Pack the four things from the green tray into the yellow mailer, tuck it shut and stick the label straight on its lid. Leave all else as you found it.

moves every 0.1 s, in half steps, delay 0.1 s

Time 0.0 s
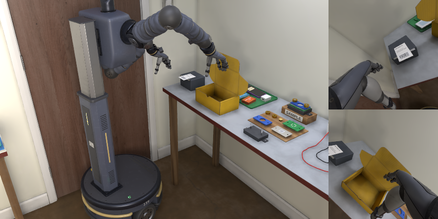C530 R556681659500600500572500569096t515488623i521606624m504606625r487607622l472604602e500590586 L487706734500600500428500431096t515512623i521394624m504394625r487393622l472396602e406706733

hold
R500494500 L500494500
R500480500e500482500 L500480500e500482500
R500466500e502466499 L500466500e498464501
R498462501e503460501 L500462500e496458500
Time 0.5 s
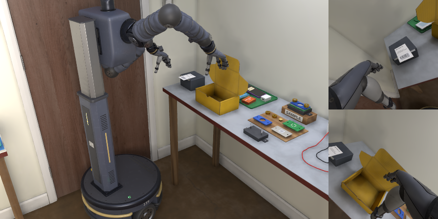C530 R556678659500600500572500569096t515488623i521606624m504606625r487607622l472604602e499589586 L487703734500600500428500431096t515512623i521394624m504394625r487393622l472396602e407704733

R498470501e503470501 L498472501e497468499
L498486501e498484501
hold
hold
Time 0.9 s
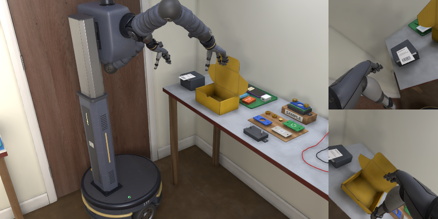C530 R556673659500600500572500569096t515488623i521606624m504606625r487607622l472604602e500582586 L487698734500600500428500431096t515512623i521394624m504394625r487393622l472396602e406698734

R500498500
L500498500
hold
Le504498519
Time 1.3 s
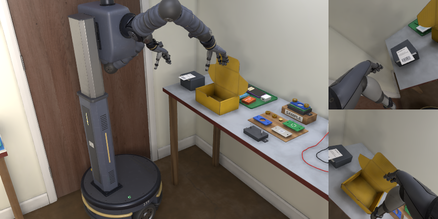C530 R556673659500600500572500569096t515488623i521606624m504606625r487607622l472604602e500583586 L487698734500600500428500431096t515512623i521394624m504394625r487393622l472396602e406698734

Le509496541
Le510494545
hold
hold
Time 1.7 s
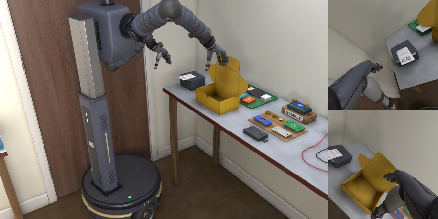C530 R556673659500600500572500569096t515488623i521606624m504606625r487607622l472604602e500582586 L487698734500600500428500431096t515512623i521394624m504394625r487393622l472396602e408697740

hold
hold
hold
hold
B500500497
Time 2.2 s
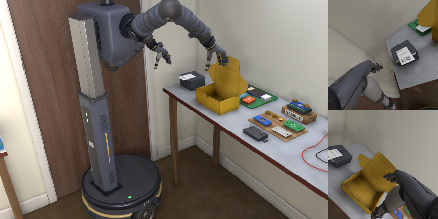C530 R556673659500600500572500569096t515488623i521606624m504606625r487607622l472604602e500582586 L487698734500600500428500431096t515512623i521394624m504394625r487393622l472396602e408697741

B500500491
B500500482
B500500474
R500500496 B500500467
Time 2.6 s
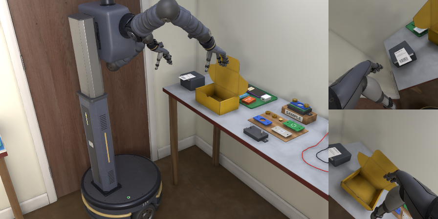C530 R555673654500600500575500567096t515488623i521606624m504606625r487607622l472604602e497582584 L489698731500600500425500434096t515512623i521394624m504394625r487393622l472396602e409697741

B500500461
B500500454
L499500498 B500500448
L501500497 B500500442
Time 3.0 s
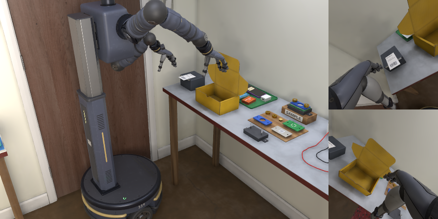C530 R551673635500600500583500556096t515488623i521606624m504606625r487607622l472604602e485582574 L495698721500600500417500443096t515512623i521394624m504394625r487393622l472396602e417697741

B500500436
B500500431
R497498499 B500500428
B500500425
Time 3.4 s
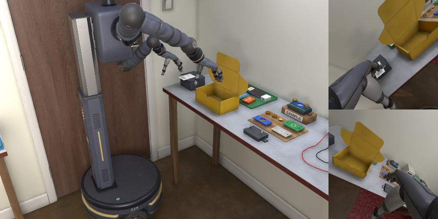C530 R539673608500600500592500539096t515488623i521606624m504606625r487607622l472604602e464582562 L501698703500600500408500461096t515512623i521394624m504394625r487393622l472396602e428697738

B500500422
R500500500 B500500419
B500500417
B500500417
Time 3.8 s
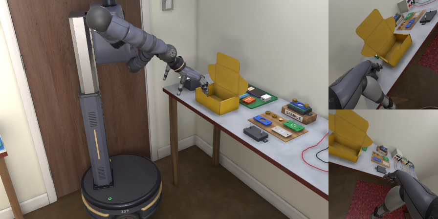C530 R518673579500600500599500516096t515488623i521606624m504606625r487607622l472604602e435582553 L504698681500600500401500484096t515512623i521394624m504394625r487393622l472396602e442697732

B500500417
B500500418
B500500420
B500500422
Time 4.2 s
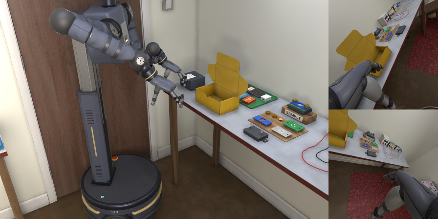C530 R490673556500600500600500491096t515488623i521606624m504606625r487607622l472604602e402582551 L502698657500600500400500509096t515512623i521394624m504394625r487393622l472396602e454697723

B500500425
B500500429
B500500434
B500500438
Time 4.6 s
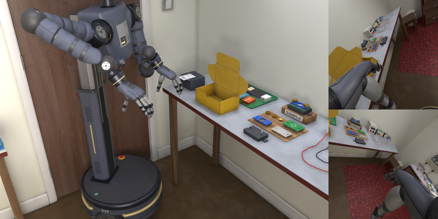C530 R460673541500600500595500469096t515488623i521606624m504606625r487607622l472604602e373582557 L494698638500600500405500531096t515512623i521394624m504394625r487393622l472396602e463697712

B500500444
B500500450
B500500456
R503500501 L501500502 B500500463
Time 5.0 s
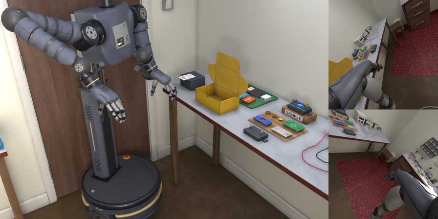C530 R437673535500600500588500453096t515488623i521606624m504606625r487607622l472604602e352582565 L486698624500600500412500547096t515512623i521394624m504394625r487393622l472396602e468697702

B500500470
B500500478
B500500485
R504500502 L501500502 B500500493
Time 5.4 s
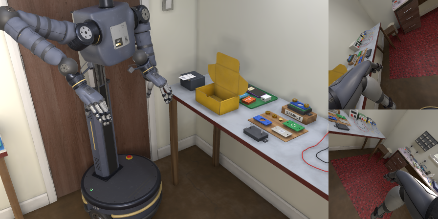C530 R425673533500600500584500446096t515488623i521606624m504606625r487607622l472604602e342582571 L481698618500600500416500554096t515512623i521394624m504394625r487393622l472396602e470697697

hold
L503500501
R500498500
hold
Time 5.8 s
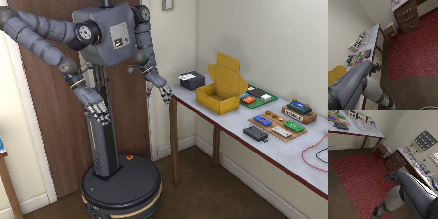C530 R424673533500600500584500445096t515488623i521606624m504606625r487607622l472604602e340583572 L481698618500600500416500555096t515512623i521394624m504394625r487393622l472396602e470697696

hold
L517496513490500487500
L540492530477502476500
L565488546465508474500
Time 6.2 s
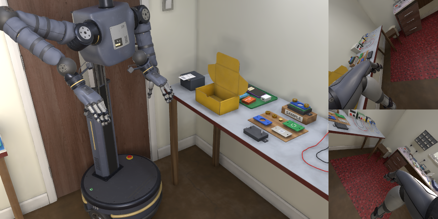C530 R424673533500600500584500445096t515488623i521606624m504606625r487607622l472604602e340582572 L484697619507600495417508555096t515512623i521394624m504394625r487393622l472396602e471697699

L585478557455518477500e566488660
L598466559454526485500e585462677
L602458557458528494500e588432671
L601446553468526504500e589410645
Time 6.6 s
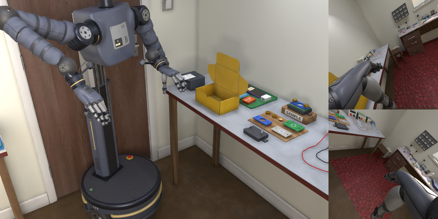C530 R424672534500600500584500445096t515488623i521606624m504606625r487607622l472604602e340582572 L503691630517591463428537559096t515512623i521394624m504394625r487393622l472396602e485694730

L599434552480520509500e589396615
L594424548492512514500e587392577
L587418545504502519500e582398543
L583412540517492522500e578408508
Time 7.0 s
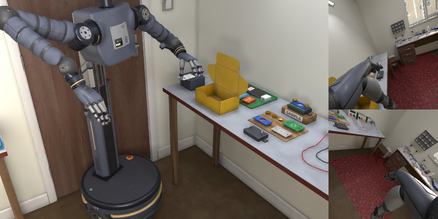C530 R424673533500600500584500445096t515488623i521606624m504606625r487607622l472604602e340582572 L524676640504587450432539563096t515512623i521394624m504394625r487393622l472396602e504673756

L577410539527486524500
L569412537531482522500
L560420533531482522500
L547434526527486519500
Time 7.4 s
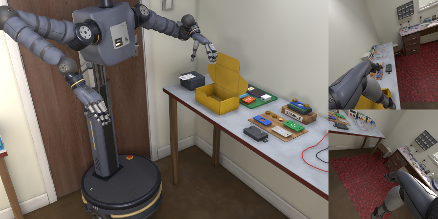C530 R424673533500600500584500445096t515488623i521606624m504606625r487607622l472604602e340582572 L540657650494594468421515559096t515512623i521394624m504394625r487393622l472396602e520655753

L537450520522490515500
L520474511513494506500
L505492504
hold
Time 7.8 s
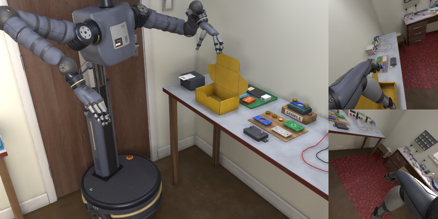C530 R424673533500600500584500445096t515488623i521606624m504606625r487607622l472604602e340582572 L546649654487597480416500555096t515512623i521394624m504394625r487393622l472396602e529647745

hold
hold
B505500500
B514500500
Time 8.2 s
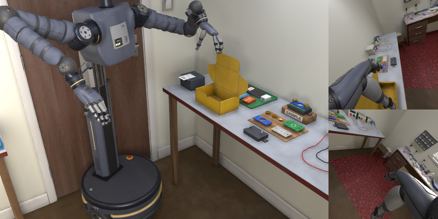C530 R424672533500600500584500445096t515488623i521606624m504606625r487607622l472604602e340582572 L546648654487597480416500555096t515512623i521394624m504394625r487393622l472396602e529647745

B524500501
B534500502
B542500503
B550500503
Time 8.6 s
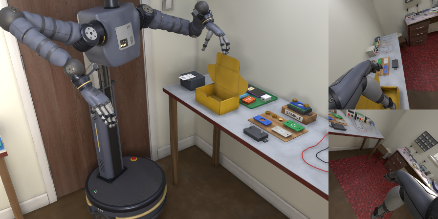C530 R434672527500600500584500446096t515488623i521606624m504606625r487607622l472604602e349582566 L556648648487597480416501555096t515512623i521394624m504394625r487393622l472396602e536647740

B556500503
B561500504
B564500504
B567500504
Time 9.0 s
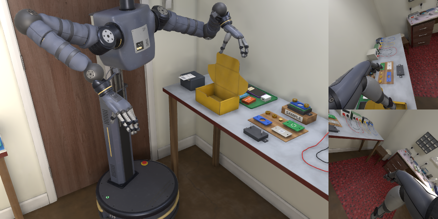C530 R457672514500600500584500447096t515488623i521606624m504606625r487607622l472604602e370582553 L577648636488597480416500554096t515512623i521394624m504394625r487393622l472396602e556647728

B568500504
B567500504
B564500504
B561500503
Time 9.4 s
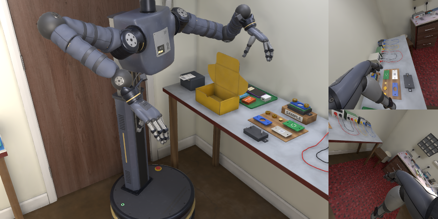C530 R484673498500600500585500447096t515488623i521606624m504606625r487607622l472604602e396582536 L603649621487597480415500553096t515512623i521394624m504394625r487393622l472396602e580647713

B556500503
B549500503
B541500503
B533500502
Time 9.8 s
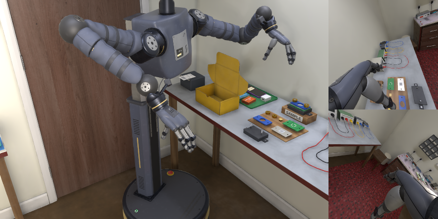C530 R505673485500600500586500448096t515488623i521606624m504606625r487607622l472604602e418582523 L624649610487597480415500552096t515512623i521394624m504394625r487393622l472396602e601647701

B524500501
B514500501
B505500501
B500500506
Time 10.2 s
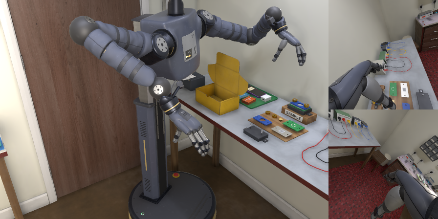C530 R514673481500600500586500449096t515488623i521606624m504606625r487607622l472604602e428582516 L632649606488597480414500552096t515512623i521394624m504394625r487393622l472396602e610647696

B499500514
B500500525
R504500500 L505502501 B500500535
R507500501 L505502501 B500500544
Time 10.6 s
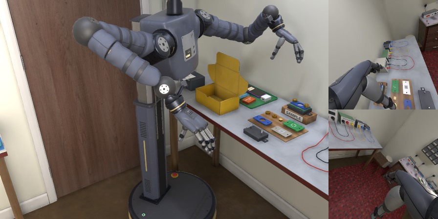C530 R521672482500600500588500453096t515488623i521606624m504606625r487607622l472604602e433582514 L631648614489597479412500547096t515512623i521394624m504394625r487393622l472396602e607647701

B500500552
L498498504 B500500559
L498500504500498500500 B500500565
R501500502 B500500570
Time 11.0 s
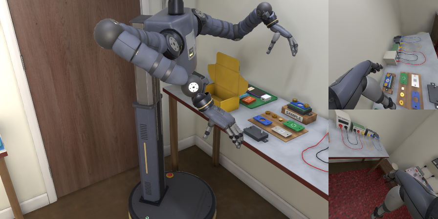C530 R545672489500600500595500469096t515488623i521606624m504606625r487607622l472604602e451582505 L632648637493597477405500532096t515512623i521394624m504394625r487393622l472396602e594647718

B500500575
B500500578
B500500579
B500500580
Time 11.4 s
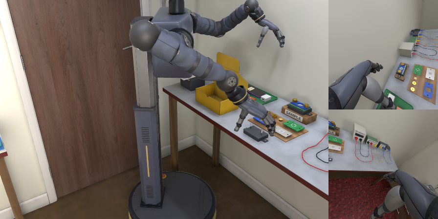C530 R575673504500600500600500491096t515488623i521606624m504606625r487607622l472604602e479583499 L626649668498597476400500508096t515512623i521394624m504394625r487393622l472396602e571647738

L498498501 B501500580
B501500578
B500500574
B500500570
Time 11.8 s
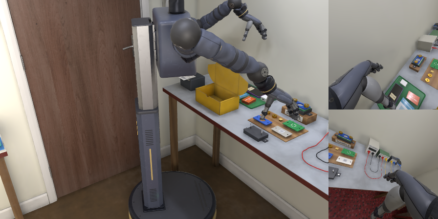C530 R602673527500600500599500515096t515488623i521606624m504606625r487607622l472604602e511583499 L613649698504597476401500484096t515512623i521394624m504394625r487393622l472396602e542647753

B500500564
B500500558
L502500499 B500500550
R501500497 B500500542
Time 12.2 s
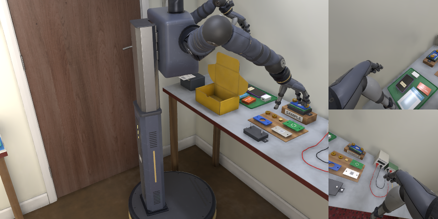C530 R619672549500600500594500534096t515488623i521606624m504606625r487607622l472604602e536583504 L597649720508597477406500466096t515512623i521394624m504394625r487393622l472396602e516647760

L501500497 B500500534
B500500525
R499500498 B500500515
R498500497 L501500497500502500500
